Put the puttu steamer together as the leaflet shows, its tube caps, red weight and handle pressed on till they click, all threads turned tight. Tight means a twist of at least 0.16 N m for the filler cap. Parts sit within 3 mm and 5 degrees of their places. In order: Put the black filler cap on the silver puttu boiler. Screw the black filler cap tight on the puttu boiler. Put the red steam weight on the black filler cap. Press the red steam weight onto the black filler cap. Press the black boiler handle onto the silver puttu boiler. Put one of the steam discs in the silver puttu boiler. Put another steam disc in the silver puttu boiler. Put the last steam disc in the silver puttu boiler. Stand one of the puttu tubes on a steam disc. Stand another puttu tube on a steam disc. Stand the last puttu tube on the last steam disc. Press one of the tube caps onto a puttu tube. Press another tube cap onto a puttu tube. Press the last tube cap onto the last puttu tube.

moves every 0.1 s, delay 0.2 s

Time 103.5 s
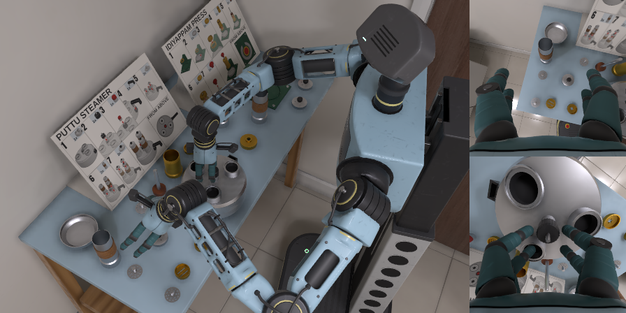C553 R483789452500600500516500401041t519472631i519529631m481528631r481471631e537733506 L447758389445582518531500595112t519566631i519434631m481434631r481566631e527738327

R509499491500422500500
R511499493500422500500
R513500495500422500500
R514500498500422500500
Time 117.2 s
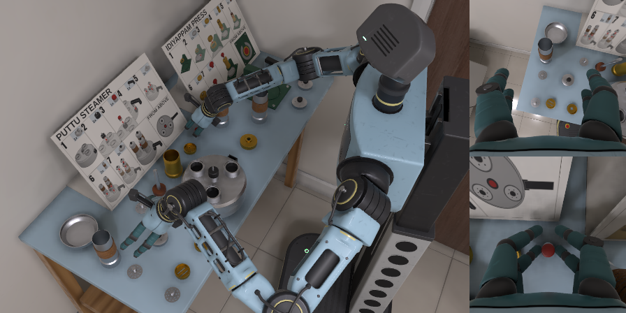C553 R469812517457587523548500588014t518487632i519517631m481518631r481483632e563754532 L447758389445582518531500595112t519566631i519434631m481434631r481566631e527738327

Rt500506499i500495500m500500499
Rt500505500i500495500
Rt500504500i500495500
Ri500495500
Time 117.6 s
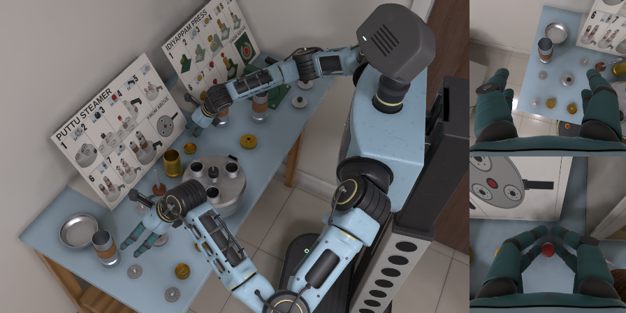C553 R469813517457587523548500588001t518494631i519511631m481519631r481482631e563755531 L447758389445582518531500595112t519566631i519434631m481434631r481566631e527738327

Ri500495500m500501500
Rt500502499i500497498m500498499r500503499
Rt500504498i500495497m500495498r500506498
hold
Rm500495499
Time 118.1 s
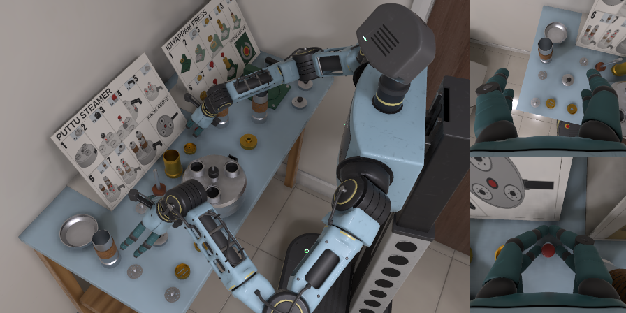C553 R469813517457587523548500588000t518495631i519509631m481519630r481483631e563755532 L447758389445582518531500595112t519566631i519434631m481434631r481566631e527738327

hold
R500496500500499500500
R498489499
R492480495500497500500
R484472487500493500500
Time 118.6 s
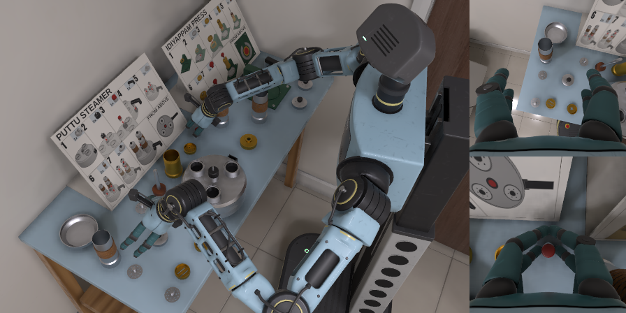C553 R468812517457587523548500588000t518496631i519508631m481519631r481483631e563754532 L447758389445582518531500595112t519566631i519434631m481434631r481566631e527738327

R479465476500489500500
R481460464500485500500e479485491
R486457456500482500500i500496498
R493455450500479500500
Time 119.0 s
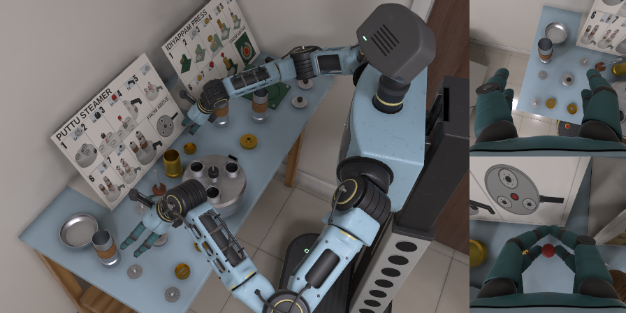C553 R463804513456587520541500591000t518496631i519508631m481518631r481483631e558751530 L447758389445582518531500595112t519566631i519434631m481434631r481566631e527738327

R500456447500478500500t500502499
R506458445500477500500
R511460445500476500500
R515462444499475500500e490490495
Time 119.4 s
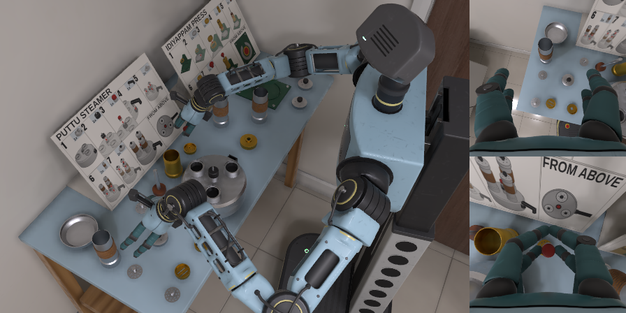C553 R461791497453587511520499598000t518496631i519509631m481518631r481483631e554747528 L447758389445582518531500595112t519566631i519434631m481434631r481566631e527738327

R519465443499475500500e490490495
R523467443499476500500
R528471443500477500500
R532475444500478500500
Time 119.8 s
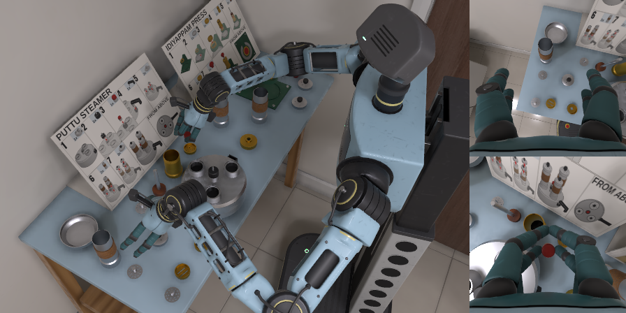C553 R464779479451587498494499600000t518496631i519509631m481518631r481483631e551745526 L447758389445582518531500595112t519566631i519434631m481434631r481566631e527738327

R536482446500479500500
R540490450499481499500
R539497458499485499500
R533504469499490499500e501505496
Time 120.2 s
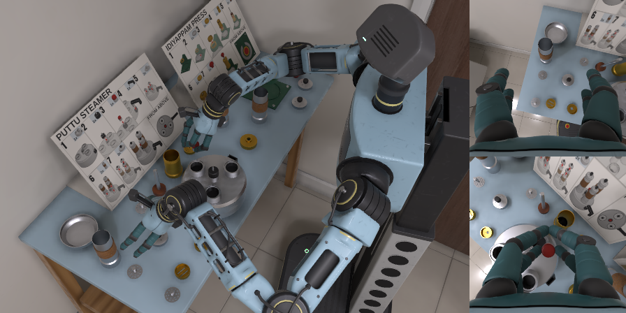C553 R474772462453587487471499596000t518496631i519509631m481518631r481483631e549744524 L447758389445582518531500595112t519566631i519434631m481434631r481566631e527738327

R524507481
R514507490t500502499
Ri500497499
hold
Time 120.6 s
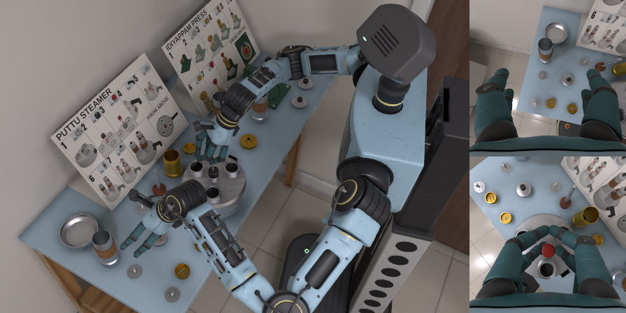C553 R483773452455587482461500592000t518496631i519509631m481518631r481483631e549746523 L447758389445582518531500595112t519566631i519434631m481434631r481566631e527738327

R502500500
hold
hold
hold
R501504501
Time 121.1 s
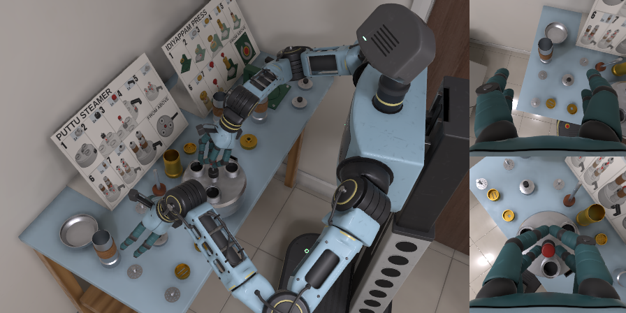C553 R484773451455588481461500592000t518496631i519509631m481518631r481483631e549746523 L447758389445582518531500595112t519566631i519434631m481434631r481566631e527738327

R501509501
R501512501
R502512500
R502511500
R501510501t500501499
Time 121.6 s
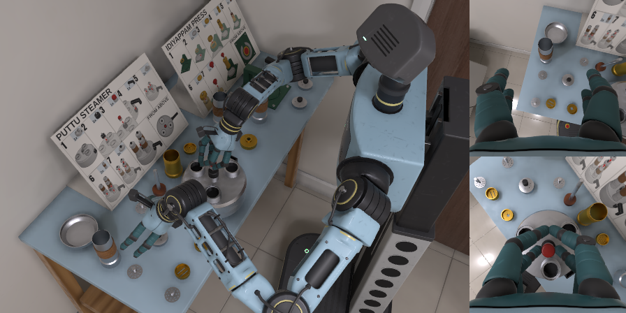C553 R484776451456588481461500592000t518496631i519509631m481518631r481483631e550748523 L447758389445582518531500595112t519566631i519434631m481434631r481566631e527738327

R501507501t500496500i500501499m500498499r500502499
Rt500487501i500510500m500502500r500497500
Rt500482500i500515500m500504500r500494500
Rt500484501i500514501m500504501r500494501
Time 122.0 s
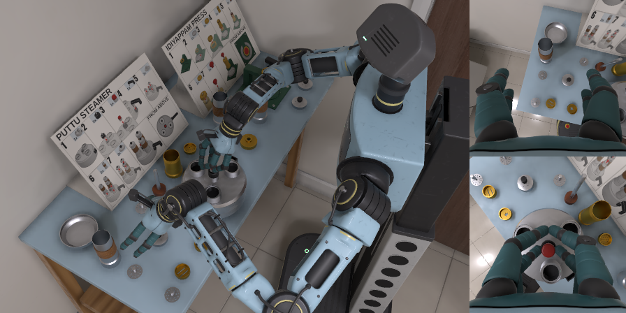C553 R484779451456588481461500592003t518491631i519510630m481519631r481483631e551749523 L447758389445582518531500595112t519566631i519434631m481434631r481566631e527738327

Rt500491500
Rt500497500m500502500r500498500
Ri500501500r500499500
Rt500501500
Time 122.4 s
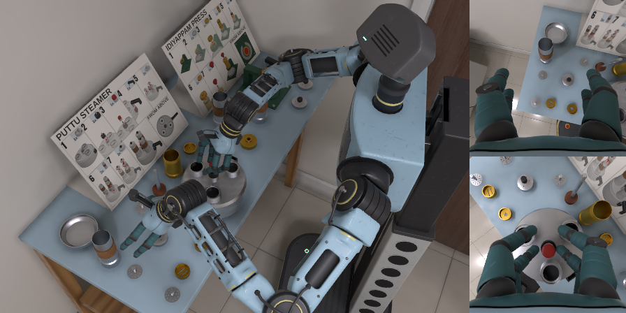C553 R484779451456588481461500592032t518476631i519524631m481523631r481477631e551749523 L447758389445582518531500595112t519566631i519434631m481434631r481566631e527738327

R501494501i500499500
R501489501t500505500i500495500m500495500r500505500
R502485501t500505500
R502485501t500505500i500495500r500505500
Rt500505500i500495500m500495500r500505500
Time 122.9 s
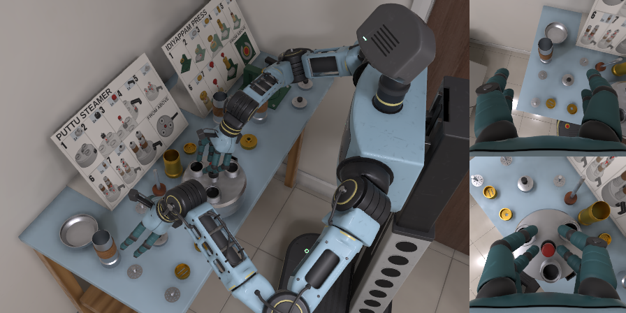C553 R484777451455587481461500592024t518480631i519521631m481520631r481480631e550748523 L447758389445582518531500595112t519566631i519434631m481434631r481566631e527738327

R501494501t500505500i500495500m500495500r500505500
Rt500505500i500495500r500505500
Rt500505500i500495500m500495500r500505500
Rt500505500i500495500m500495500r500505500
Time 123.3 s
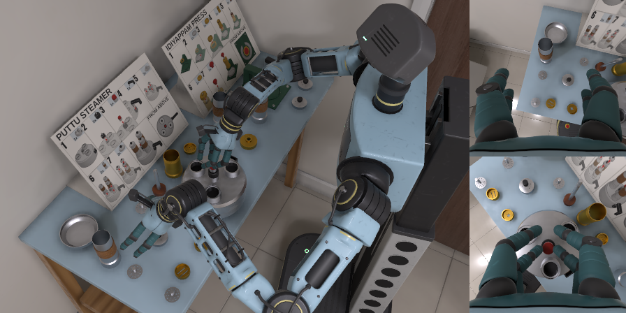C553 R484774451455588481461500592013t518486631i519515631m481515631r481485631e550747523 L447758389445582518531500595112t519566631i519434631m481434631r481566631e527738327

Rt500505500i500495500r500505500
Rt500505500i500495500m500495500r500505500
Rt500505500i500495500m500495500r500505500
Rt500504500i500495500m500495500r500505500
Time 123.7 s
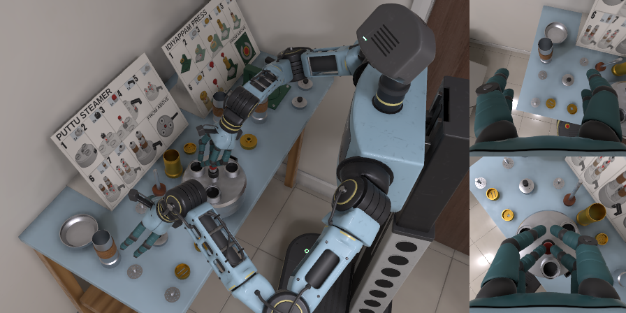C553 R484774451455588481461500592002t518492631i519510631m481510631r481491631e550747523 L447758389445582518531500595112t519566631i519434631m481434631r481566631e527738327

Ri500496500m500495500
Rt500505498i500493497m500494498r500507497
R501501501i500493497
R501504501i500494497r500506497
R501506500i500494497
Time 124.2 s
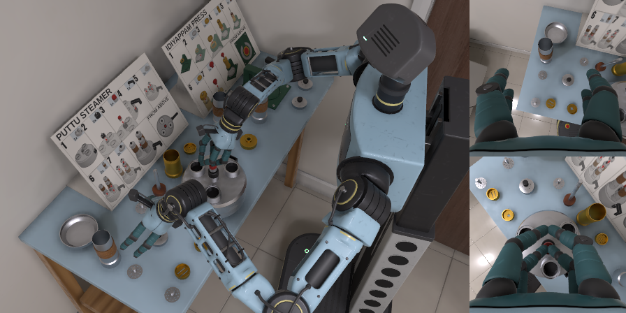C553 R484774451455588481461500592000t518495631i519507632m481507631r481494631e550747523 L447758389445582518531500595112t519566631i519434631m481434631r481566631e527738327

R501509500r500506498
R501511501m500495498
R501512501
Rm500495498r500505498
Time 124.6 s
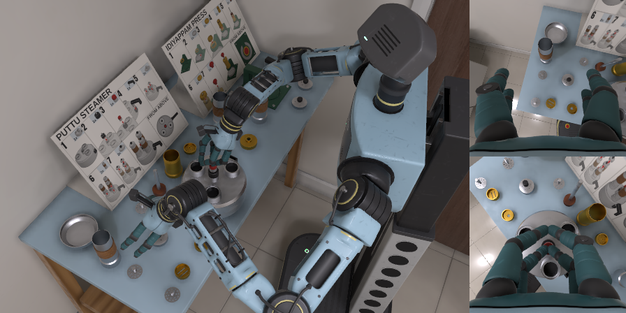C553 R484775451455587481461500592000t518495631i519507631m481507631r481494631e550747522 L447757389445581518531500595112t519566631i519434631m481434631r481566631e527738327

Rt500503498m500495498
hold
Ri500495497
Ri500495498m500495499r500504499
hold
Rt500503499m500496499
Ri500495498
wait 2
R501493508
R501487517500502499500i500496498r500503499
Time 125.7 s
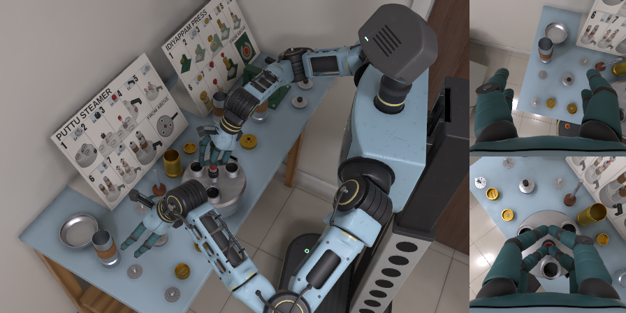C553 R484775451455587481461500592000t518495631i519507631m481507630r481495630e550747522 L447758389445581518531500595112t519566631i519434631m481434631r481566631e527738327

R503482534500505498500t500502499
R507481549500507497500m500497499
R512483561499509496500t500496500i500502500m500503500r500497500
R515487568499511495500t500485501i500514501m500514501r500485501e529490539
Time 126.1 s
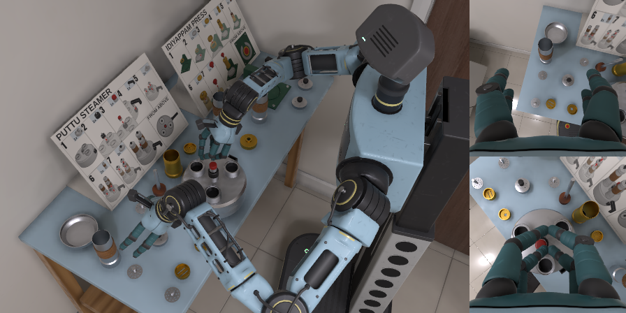C553 R484771459456588483464501593000t518494631i519507631m481507631r481494631e552746527 L447758389445582518531500595112t519566631i519434631m481434631r481566631e527738327

R517490572499512494500t500478500i500521500m500520500r500478500e533488540
R519492573500513493500t500481500i500519500m500518500
R520494574500513493500
R522495573500514492500t500497500i500505500m500505500
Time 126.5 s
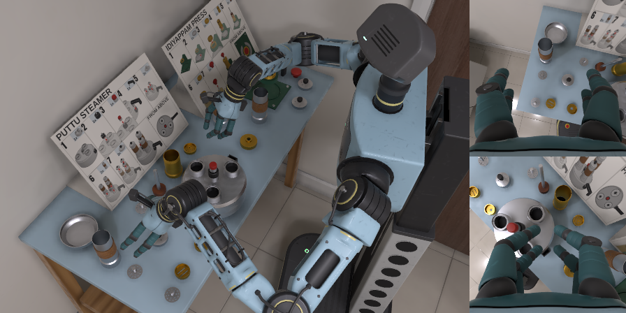C553 R489768480459590486476504597033t518475631i519524631m481523631r481477631e562743539 L447758389445582518531500595112t519566631i519434631m481434631r481566631e527738327

R523497573500514492500i500501500
R524499572500515492500
R525500572500515492500
R525501572499515492500m500499500r500501500
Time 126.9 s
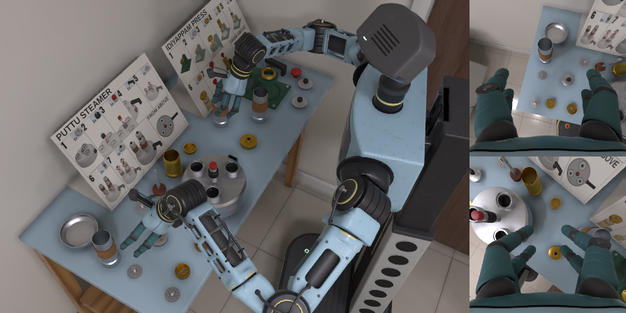C553 R496767502465593491491506599040t518472631i519528631m481528631r481472631e575739549 L447758389445582518531500595112t519566631i519434631m481434631r481566631e527738327

R526503572499515492500t500501500i500499500
R526504572499516492500e539478516
R527505571500516492500
R527506570500516492500
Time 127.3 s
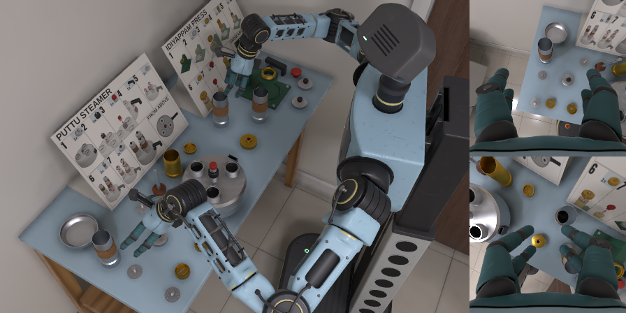C553 R504767525472596495507508599039t518472631i519528631m481527631r481473631e589734555 L447758389445582518531500595112t519566631i519434631m481434631r481566631e527738327

R528508570500515492500
R528510569500515492500
R528513569500515492500
R529515568500515492500
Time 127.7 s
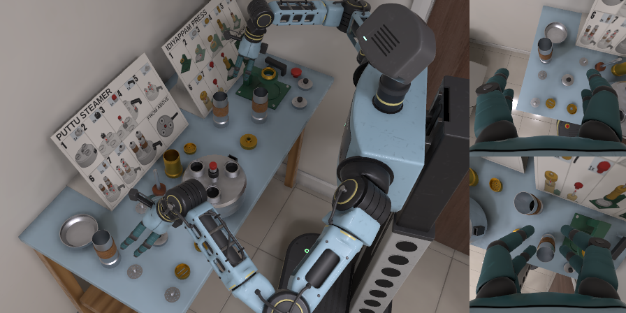C553 R513770546479598498524507597039t518473631i519527631m481527631r481473631e599727558 L447757389445582518531500595112t519566631i519434631m481434631r481566631e527738327

R530518567500515492500
R530520565500515492500
R531523564500514493500
R531527562500513493500
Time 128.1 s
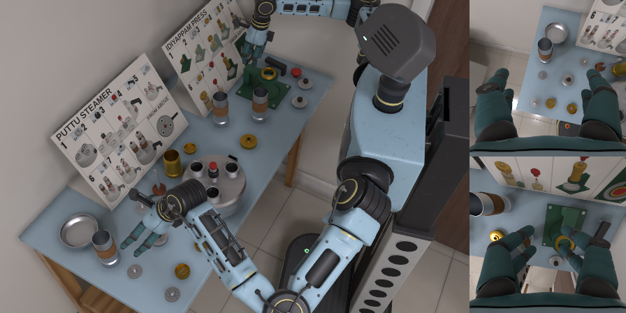C553 R522775567487599500540505592039t518473631i519527631m481527631r481473631e605724558 L447757389445582518531500595112t519566631i519434631m481434631r481566631e527738327

R531532560500513493500
R531537556500512494500
R530542550501512494500
R528545543501510495500
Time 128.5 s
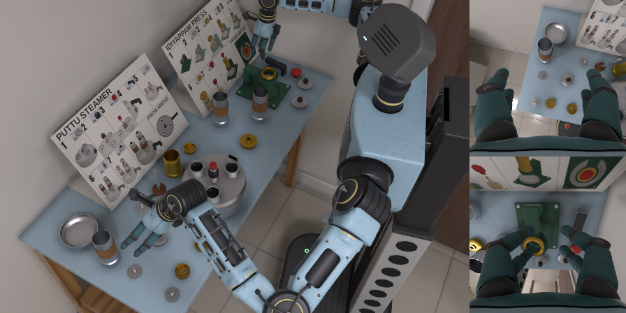C553 R531785586495600499553503585039t518473631i519527631m481527631r481473631e605725558 L447757389445582518531500595112t519566631i519434631m481434631r481566631e527738327

R523541532501508496500
R518533522501505497500
R511521512
R506511506
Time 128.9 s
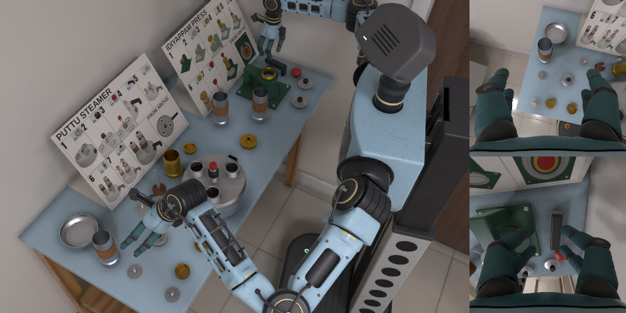C553 R539797598499600499561501579038t518473631i519527631m481527631r481473631e603729557 L447757389445582518531500595112t519566631i519434631m481434631r481566631e527738327

hold
hold
R501500499
hold
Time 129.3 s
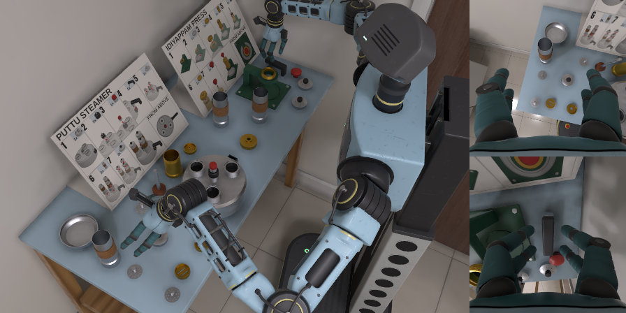C553 R541800600500600500561500579038t518473631i519527631m481527631r481473631e602730557 L447758389445582518531500595112t519566631i519434631m481434631r481566631e527738327

R501501499
R501507499
R500514500
R500519500
R501520500500501500500t500506500i500494500m500495500r500504500
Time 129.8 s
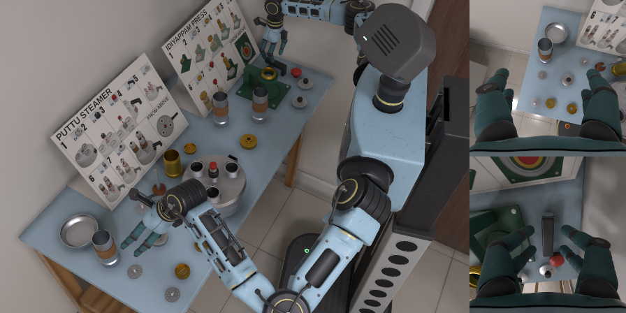C553 R541802600500600500561500579038t518473631i519527631m481527631r481473631e602731557 L447757389445582518531500595112t519566631i519434631m481434631r481566631e527738327

R501519499
R501516499t500506500m500495500r500504500
R501511499t500506500i500494500m500495500r500504500
Rt500506500i500494500m500495500r500504500
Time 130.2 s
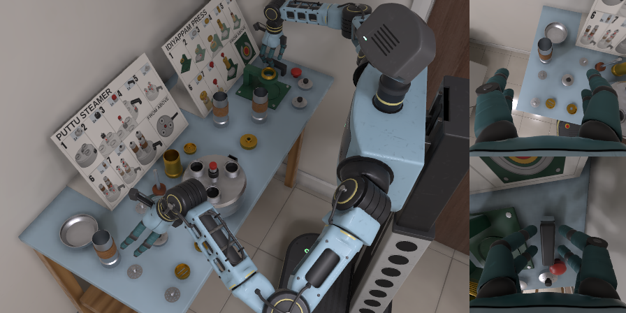C553 R540808600500600500562500579028t518478631i519522631m481523631r481476631e600734556 L447758389445582518531500595112t519566631i519434631m481434631r481566631e527738327

Rt500506500i500494500m500495500r500504500
Rt500501500i500499500m500495500r500504501
Rm500500499r500504500
Rt500500499r500505500
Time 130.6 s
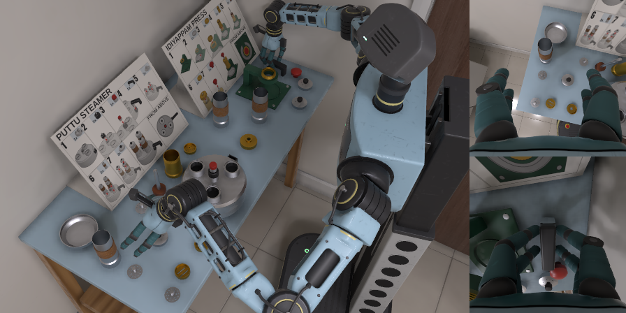C553 R540810600500600500562500579021t518482632i519519632m481519631r481480631e600734556 L447758389445582518531500595112t519566631i519434631m481434631r481566631e527738327

Rt500509497i500489496m500489497r500509497
Rt500521491i500470486m500470487r500526488
Rt500530483i500457471m500457472r500539473
Rt500532480i500454466m500455467r500543468
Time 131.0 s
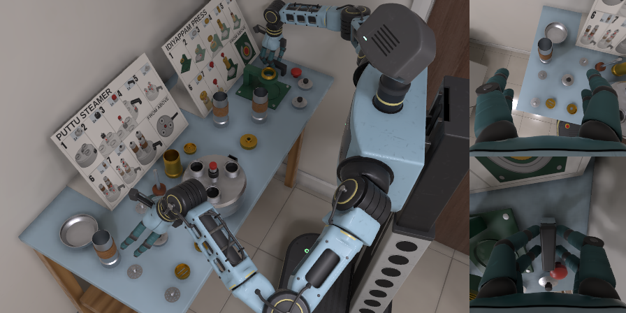C553 R540810600500600500562500579019t518484631i519518631m481518631r481483631e600735556 L447758389445582518531500595112t519566631i519434631m481434631r481566631e527738327

Rt500532481
Rt500531482r500542470
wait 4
R501498498
hold
hold
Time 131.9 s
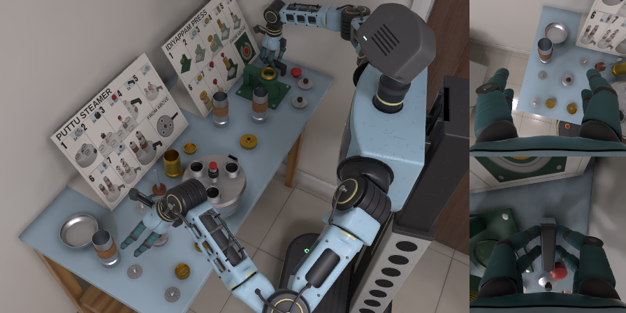C553 R540810600500600500562500579017t519485630i519518631m481517631r481484630e600735556 L447758389445582518531500595112t519566631i519434631m481434631r481566631e527738327

hold
R500499499
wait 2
R500490498500499500500
R499480496500498500500
R495465491500494500500
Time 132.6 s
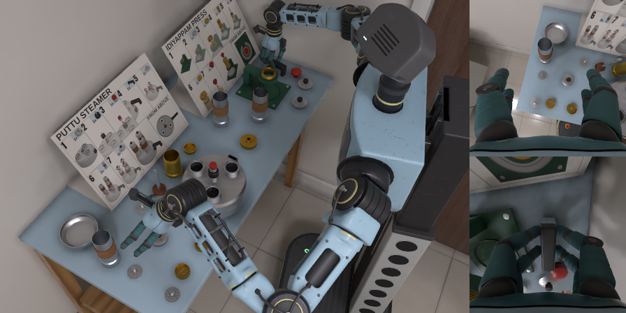C553 R540810600500600500562500579017t519485630i519518631m481517631r481484630e600734556 L447758389445582518531500595112t519566631i519434631m481434631r481566631e527738327

R490454485500489500500e505479505
R486445478500484500500e506479504
R482441470500481500500
R480442461499478500500
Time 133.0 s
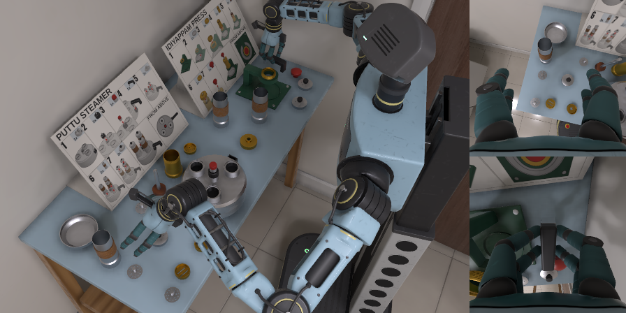C553 R538800597500600500556499583017t519485630i519518631m481517631r481484630e602729557 L447757389445582518531500595112t519566631i519434631m481434631r481566631e527738327

R478445455499477500500
R477452448499476500500
R477458444500475500500
R477465440500474500500
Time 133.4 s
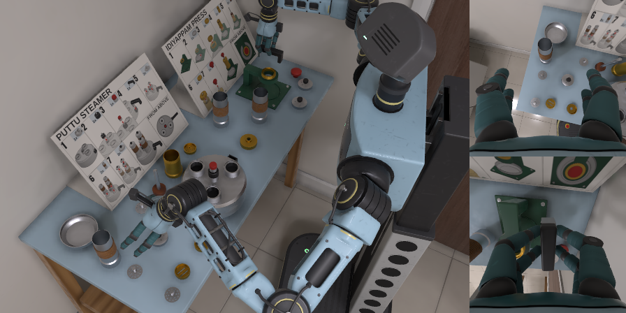C553 R532783586500600501536500593017t519485630i519518631m481517631r481484630e603725558 L447758389445582518531500595112t519566631i519434631m481434631r481566631e527738327

R478471438499474500500
R478478436499474500500
R479483436499474500500
R480488435499474500500
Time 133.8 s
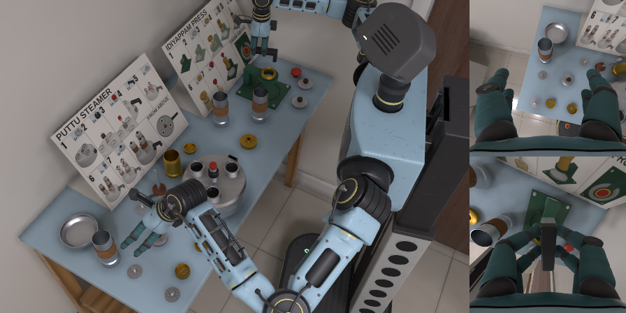C553 R524772568500600501510499600017t519485630i519518631m481517631r481484630e599726558 L447758389445582518531500595112t519566631i519434631m481434631r481566631e527737327

R481492434499474500500t500530483r500542469
R481495434499474500500
R482499434500474500500
R483502433500474500500e464512488
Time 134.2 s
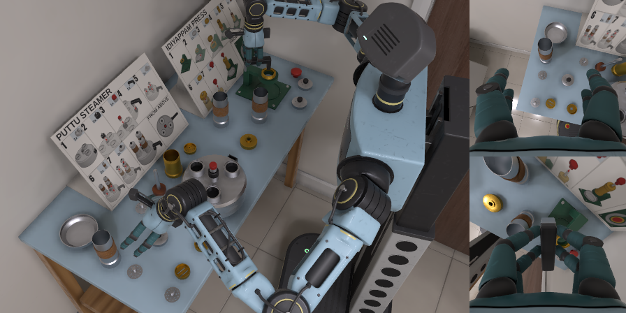C553 R517769548500600500482500598017t519485630i519518631m481517631r481484630e591731556 L447758389445582518531500595112t519566631i519434631m481434631r481566631e527737327

R484505432500474500500e464506488
R484508432500474500500e463505486
R485511431499474500500e461507482
R486514430499474500500e461506480
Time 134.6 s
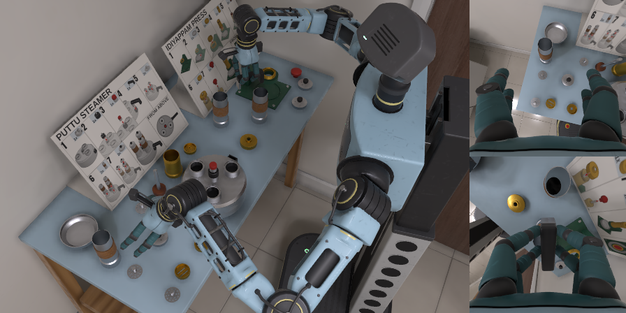C553 R511770528500600501455499589017t519485630i519518631m481517631r481484630e579734552 L447758389445582518531500595112t519566631i519434631m481434631r481566631e527738327

R488517430499475500500e461506477
R490521430499476500500e462509474
R492525432499477500500
R495528435499479500500
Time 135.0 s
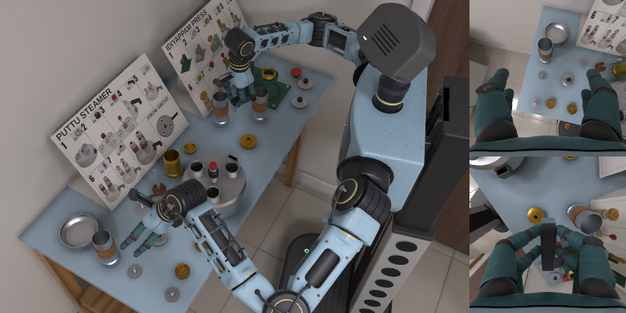C553 R506774506500600501432500574017t519485630i519518631m481517631r481484630e567736546 L447758389445582518531500595112t519566631i519434631m481434631r481566631e527737327

R498530441499482501500
R501529453499487501500
R503526467500492501500
R503518482
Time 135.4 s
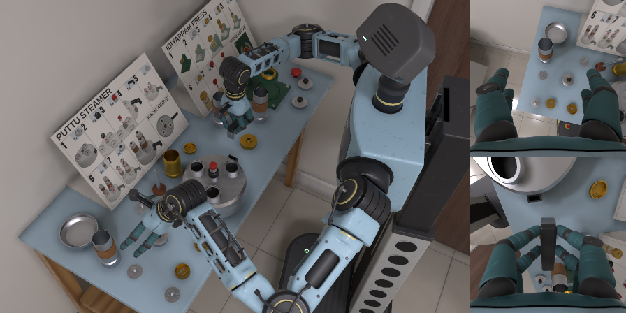C553 R504783486500600500418500557017t519485630i519518631m481517631r481484630e558741537 L447758389445582518531500595112t519566631i519434631m481434631r481566631e527738327

hold
hold
hold
hold
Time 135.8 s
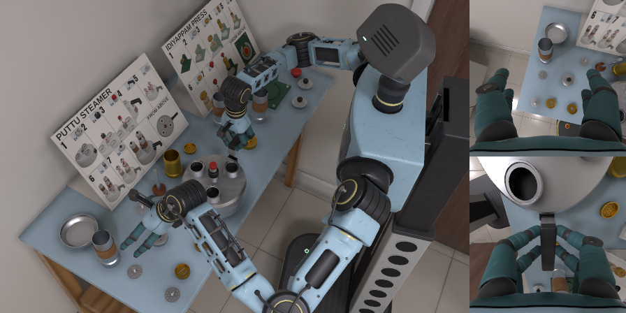C553 R504789480500600501415500553017t519485630i519518631m481517631r481484630e557743534 L447758389445582518531500595112t519566631i519434631m481434631r481566631e527738327

R501499500
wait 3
R502500501t500529484i500454465m500455466
hold
hold
R501499501
hold
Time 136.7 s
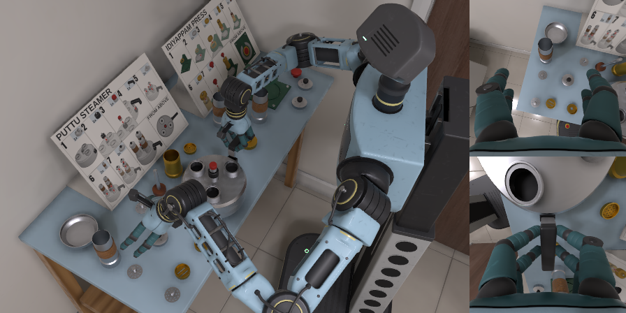C553 R504789480500600500415500553017t519485630i519517631m481517631r481484630e557743535 L447758389445582518531500595112t519566631i519434631m481434631r481566631e527738327

hold
R501500501500499500500
R502503501500498501500
R502505501501497501500
R502507500501497501500
R502507500501497501500
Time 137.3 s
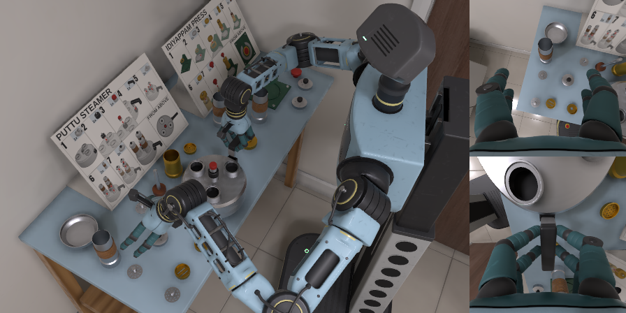C553 R504789480500600501415499552017t519485630i519517631m481517631r481484630e558743535 L447758389445582518531500595112t519566631i519434631m481434631r481566631e527738327

R501508500
R501508501
R501508501
R501507501
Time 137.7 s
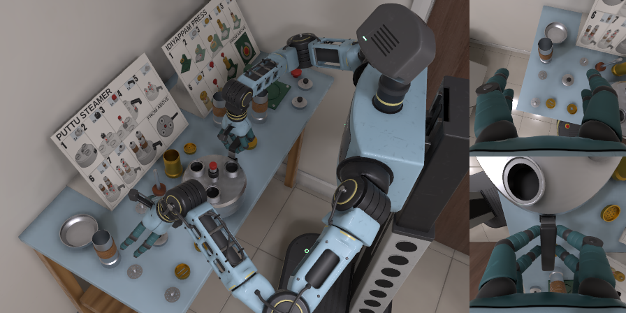C553 R504792480499600501413498549017t519485630i519517631m481517631r481484630e558744535 L447758389445582518531500595112t519566631i519434631m481434631r481566631e527738327

R501499500
hold
hold
hold
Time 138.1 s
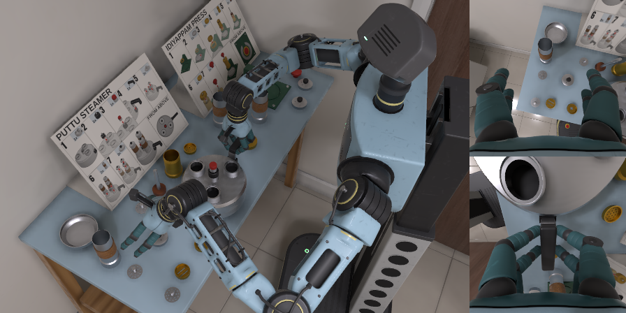C553 R505793480498600501413498549017t519485630i519517631m481517631r481484630e558744535 L447758389445582518531500595112t519566631i519434631m481434631r481566631e527738327

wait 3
R501500500
R501502500
R501503500
R501504500
